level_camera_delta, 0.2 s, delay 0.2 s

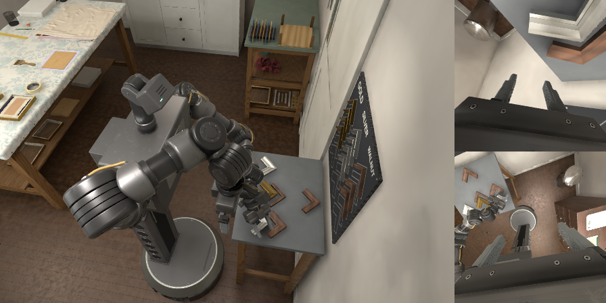R 1 722 366, 0 100 0, -24 0 -97, 110. L 153 1235 522, 40 71 -58, 83 0 56, 54. Base. Camera 2198, -1 79 62, 100 1 0

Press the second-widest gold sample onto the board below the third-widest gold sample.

R500499501 L500500501500499500500 B500500619
